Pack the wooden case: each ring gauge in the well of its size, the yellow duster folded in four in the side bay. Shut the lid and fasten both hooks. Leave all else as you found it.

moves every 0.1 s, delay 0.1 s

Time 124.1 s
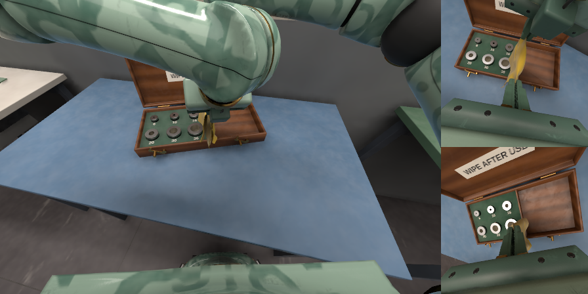C553 R489558350478595524597518517003e565512302 L495558320483578560598507518003e433503295

hold
hold
hold
hold
hold
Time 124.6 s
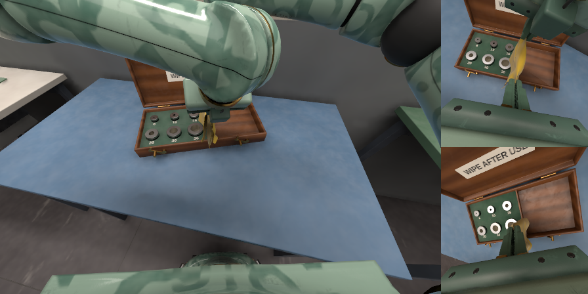C553 R489558350478595524597518517003e566512302 L495558320483578560598507518003e433503295

hold
hold
hold
hold
hold
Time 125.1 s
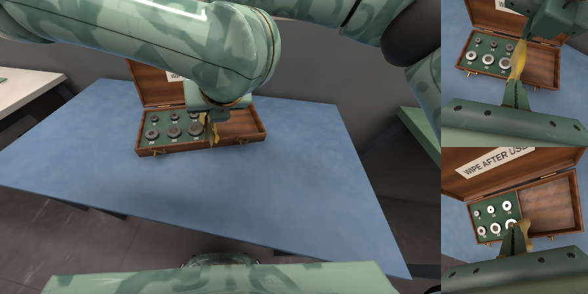C553 R489558350478595524597518517003e566512302 L495558320483578560598507518003e433503295

hold
hold
hold
hold
hold
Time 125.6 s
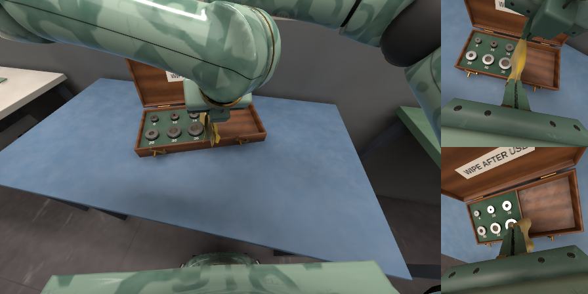C553 R489558350478595524597518517003e565512302 L495558320483578560598507518003e433503295

hold
hold
R499500506500500501500 L498500506
R497500515 L496501515
R493502528500500503500 L494502528
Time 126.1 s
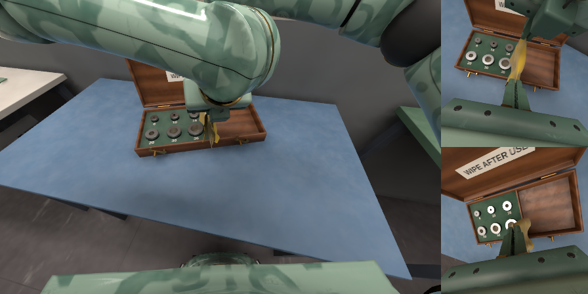C553 R489558351478595524597518517003e565512302 L494558321483578560598507518003e433504295

R491503539500500504500 L491502538
R492505541500500504500 L491505540
R493507538501500504500 L492508537e493528508
R499513531501500503500 L499514530500501499500
R514525520 L514524520
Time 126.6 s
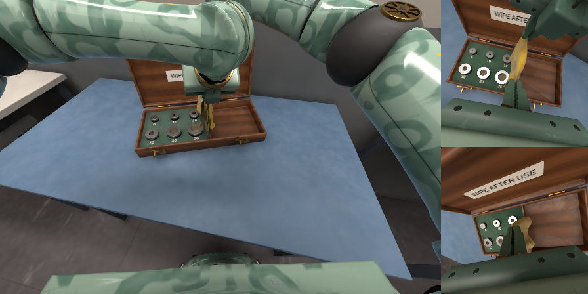C553 R486561369472594521595525517003e549520303 L491561339483579559598508518003e429514298

R529532511500500500500 L529531511499500500500
R542531508499500500500 L541530507499500501500
R544527507498500500500 L545527506499500501500
R541527506 L543528506499500501500
R540531505499499500500e530514502 L541531506499501502500
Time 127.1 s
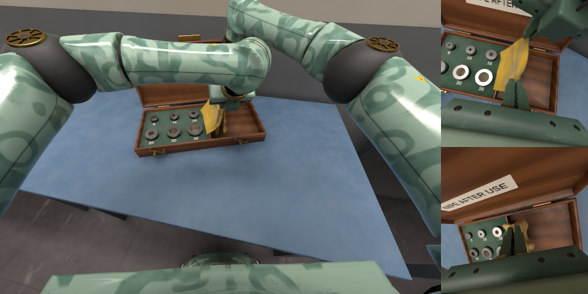C553 R500575377471593520595526517003e557529305 L505575347482580557598509518003e444526301

R538534505499499500500 L538533506499501503500
R533534505 L534534505
R525532503499500499500 L527532503500500501500
R519529502 L520530502500500501500
R515528502 L516528501
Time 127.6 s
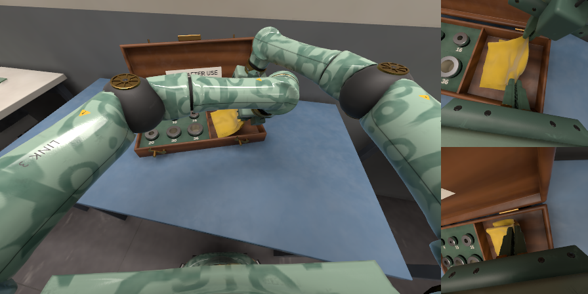C553 R518592379471594518595526517003e569538305 L523592350479581554597514518003e467539297

R513526502 L513526501
R509520501 L509520500
R505511500500500500513 L505512500500501500513
R501505499
R501503499 L501501499
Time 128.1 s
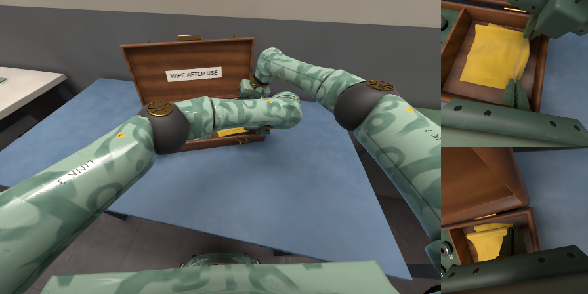C553 R524604381471594518595526517003e570545305 L529604351478581554597514518011e476547293

L501500500
hold
hold
hold
hold
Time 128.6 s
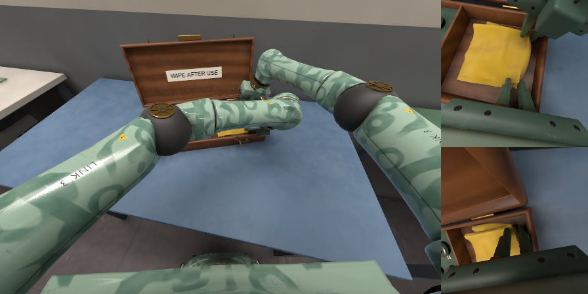C553 R524605381471594518595526517016e570545305 L529605351478581554597515517016e476547293

R499496499 L500496499501500499500
R500490500500500499500 L500489500
R500479500501500497500 L499477500501500498500
R498463500502500495500 L498462499501500496500
R494454501504500495511 L490457495501500495503
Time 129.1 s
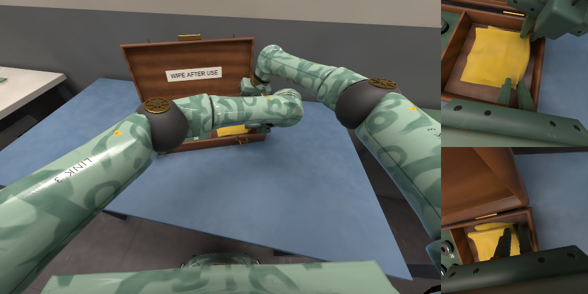C553 R524600381473594518596524517016e571542305 L529600351480581555598513517016e474544294

R483451504510501496500e501469500 L474464487499500495500
R473455508515502497524 L459478481496499496500
R464458511520502499500 L450489478494499498500
R460462512522502500516 L448495477494499499505
R459462513524502501500 L448497476494499498500
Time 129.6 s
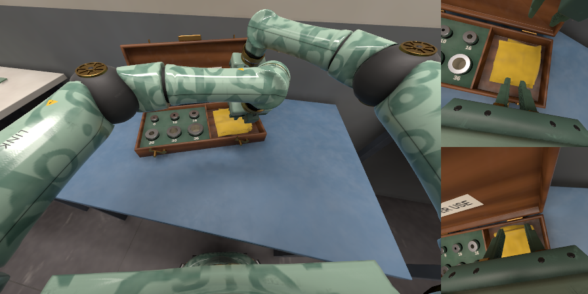C553 R514577384480590539597514519042e570529305 L515585344486584553598505517019e451534301

R458460512524502501515 L447497475494499498503
R458460512524501500500 L447498475493499499500
R458460512524502500515e471484497 L447497475493499499500
R458460511524502501500e468486496 L447497475493499499500
R459460511524502501512 L446497475494500499505
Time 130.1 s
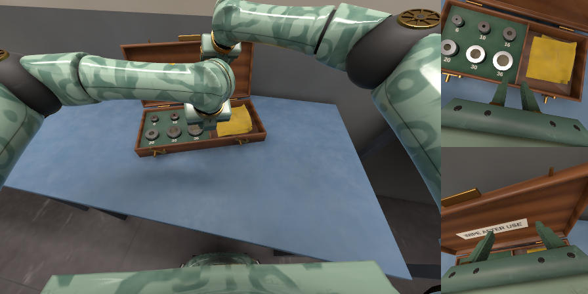C553 R492557390481566573598506520088e559520304 L487583332489589544598503517027e421530300

R463463509522502500500 L446497475494500499500
R469469507519501500504 L447498475493499498503
R479478505513501500500 L447497475493499498500
R490488503508501500500 L448497475494499499500
R496494501 L447497475494500499500
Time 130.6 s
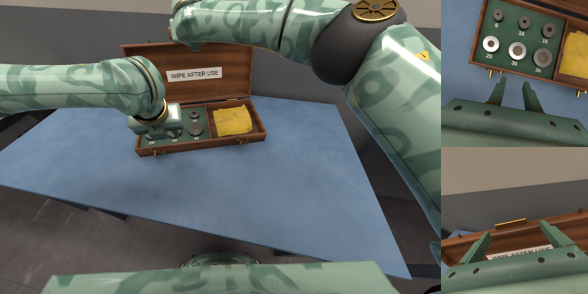C553 R475541395483538591598500518104e543518302 L460582319493594535598501517035e393529286

L449497476494500499505
R499499500 L452497478494499499500
L460497481495499499500
L472498486496500499500
L483499492
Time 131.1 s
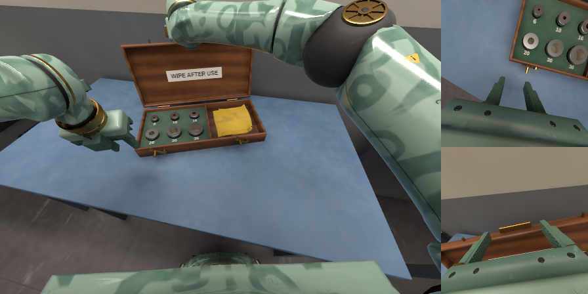C553 R473539395483535592598500518104e542518301 L435580308495596526598500518040e372531262

L493500497
hold
hold
hold
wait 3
L501499499
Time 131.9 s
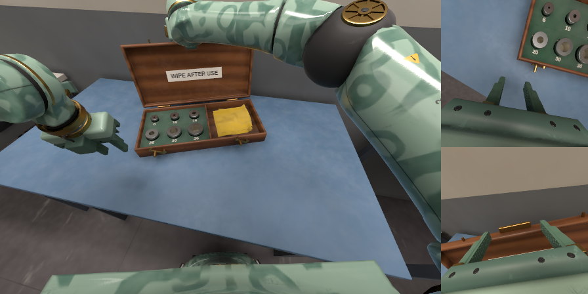C553 R473539395483535592598500518104e542518301 L430580306496597524598500517040e369532257

hold
hold
hold
R499502504
R498505510
R496508515 L500500500
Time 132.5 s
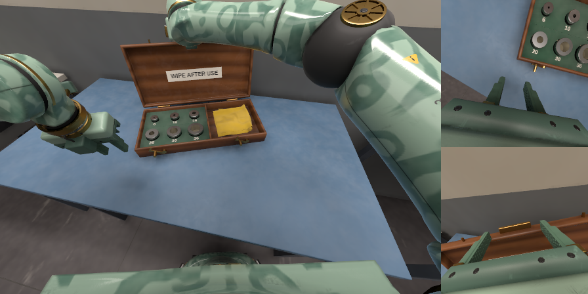C553 R473540396484535592598500518104e541519301 L430580306496597524598500517040e369532258

R496507518
R497506516
R498504511501500500500
hold
hold
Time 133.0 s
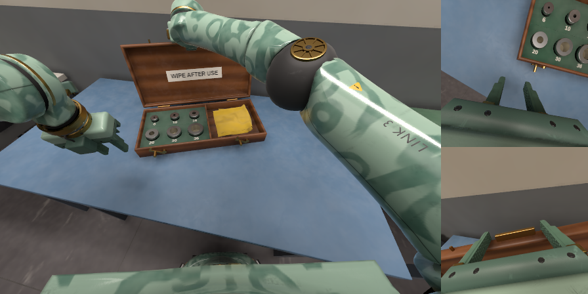C553 R472543404483535592598500518104e528527298 L430580306496597524598500518040e370532258

hold
R501499500500500500468
hold
hold
hold
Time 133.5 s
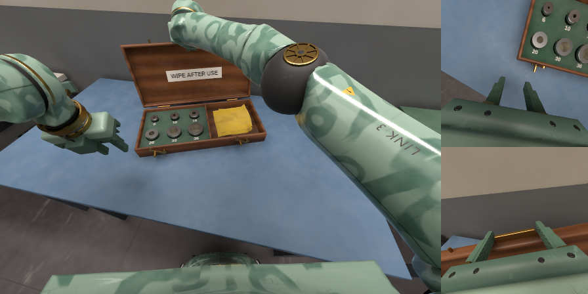C553 R471543404483534592598500518079e527528298 L430580306496597524598500517040e370532258

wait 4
R501500499
hold
hold
R502498492499500500500
R503496483498500500500
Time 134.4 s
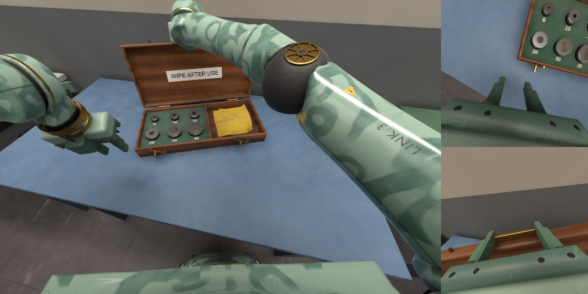C553 R472543404483534592598500518080e528528298 L430580306496597524598500517040e370532258

R506494469496500500500e540473510
R508493457494500500500e543467506
R509496451493500499500e539470502
R509500450493499499500e534476500
R509505449492499499500e528479497
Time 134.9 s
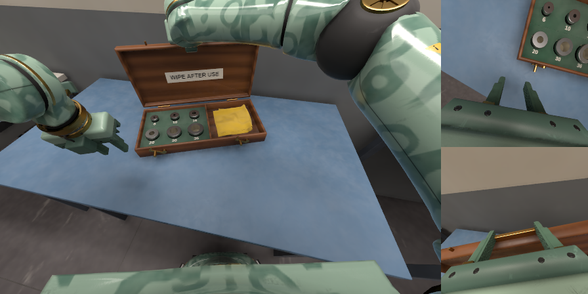C553 R475540388484539591598500517080e547514302 L430580306496597524598500517040e370532258

R509510449490499499500
R509515451491499499500
R509519453492500500500
R508524455492500500500
R508529456491500499500e507493497
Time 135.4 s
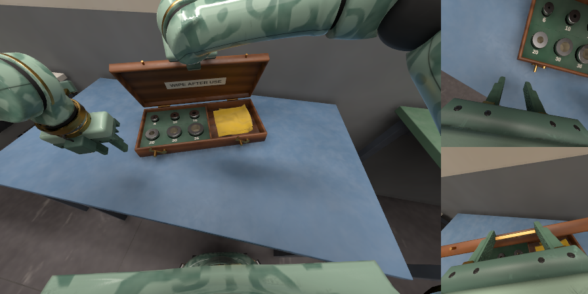C553 R479545361485549586598499518080e559506300 L430580306496597524598500517040e370532258

R508532459491500500500
R507535462492500500500
R506538466492500500500
R506542469492500499500
R506545473492500499500
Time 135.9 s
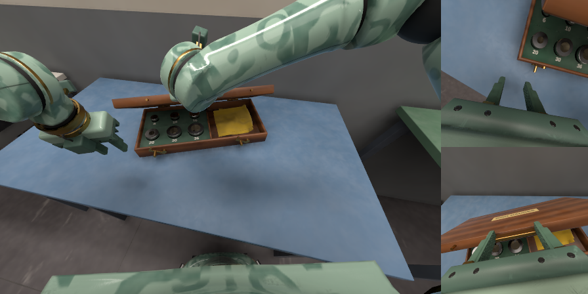C553 R483561340486560579598500517080e560504299 L430579306496597524598500517040e370531257

R505547476493499499500
R504546482493499499500
R503542488494499499500
R502531493495500499500
R501520496496500500500
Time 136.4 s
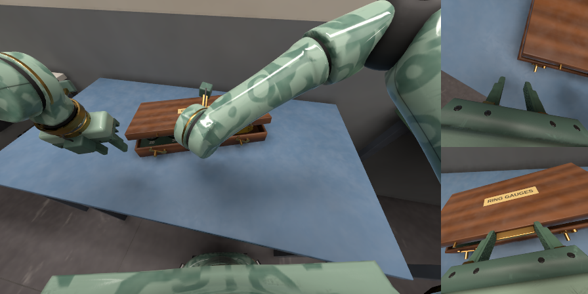C553 R485584329487568572598500518080e556514303 L430579306496597524598500517040e370531258

R501514498497500500500
R501512499497500500500
R500510500
R500508500498500500518
hold
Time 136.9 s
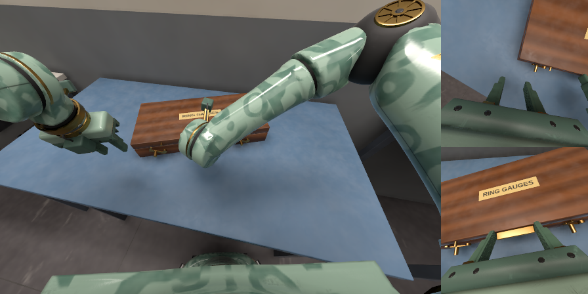C553 R486592327488571569598500518080e555519304 L430579306496597524598500517040e370531258

R499504501
hold
R500503501 L501500501
R501498496 L504503503
R504492490498500500486 L509508505
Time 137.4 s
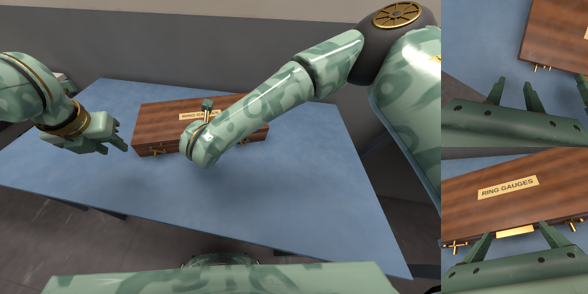C553 R486593327488571569598500518098e555519304 L430579306496597524598500517040e370531258

R517486487493500499500 L518515509
R533487488486500498470 L526519512
R546496497479500497500 L528521514
R553505507476500496483 L526520513
R551509511476500496500 L518514509
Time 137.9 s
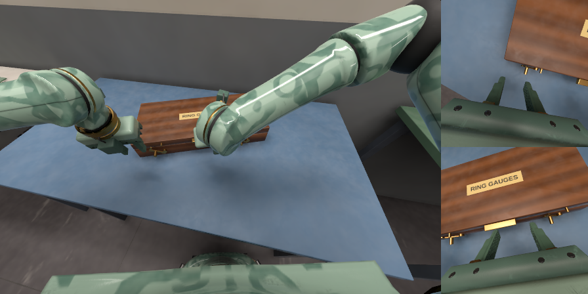C553 R498588322490583555598500518063e570514302 L440587311495597524598500517040e376534269

R546508510478500496494 L511508505
R533505506484500497500 L505504502
R520502504490500498500
R509501502
R504500501498500499500
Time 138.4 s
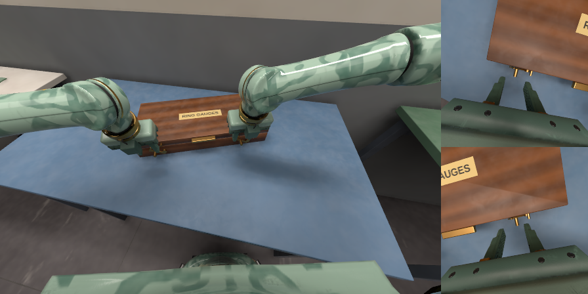C553 R518592327495597526598500518040e589518298 L446592314496597524598500518040e380536275

hold
hold
hold
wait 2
R501504499500500500494 L501504500500500500495
R500510498500500500486 L501509501500500500486
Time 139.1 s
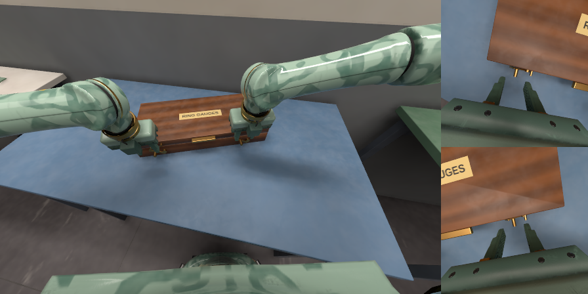C553 R519592327496597524598500518040e590518298 L446592314496597524598500517040e380536275

R500516498 L501514501
R500518499 L501516501
R500517500 L501516502
R500514501 L500514503
R500512502 L500512502
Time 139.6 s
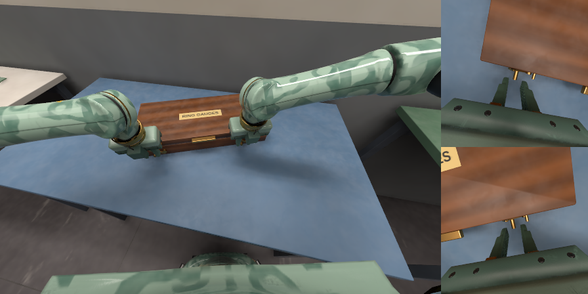C553 R519600327496597524598500518026e589523299 L446599315496597524598500518026e381541275

R500509502 L500509501
L500505501
R500501499 L500501500
hold
R500500499500500500482 L500499499500500500483
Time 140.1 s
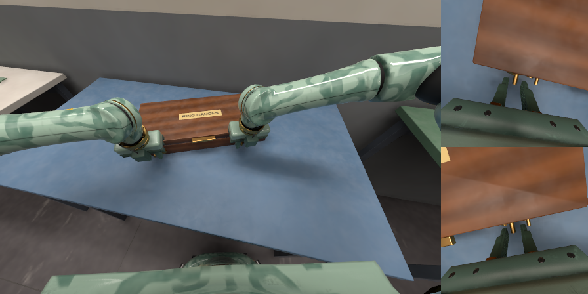C553 R519603328496597524598500518026e589525300 L446603316496597524598500517026e382543275

hold
hold
hold
hold
L500500500500499500497
L500500500500499500507
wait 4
R501498500 L501496500
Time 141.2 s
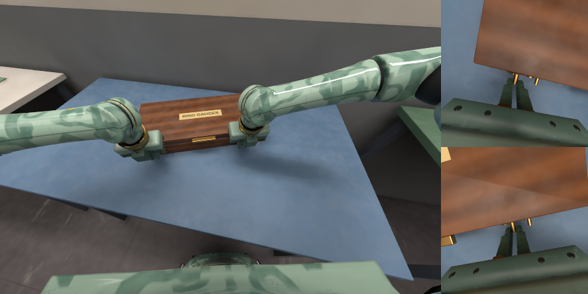C553 R519604327495597524598500518010e589525300 L446603316496597524598500518010e382543276

R502496500 L503492500
R503494500 L505489501
R503494501 L507489501
R503495501 L509491502
R504495501 L511493502
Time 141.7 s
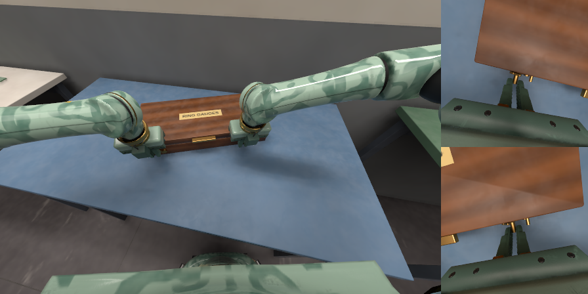C553 R519602328495597523598500518010e589525300 L448599316495597524598501518010e383541277

R504494501 L512495502
R504495501 L511497502500500499510
R505496501 L507499501500500499508
R505496501 L503499500
R506497501 L501493498
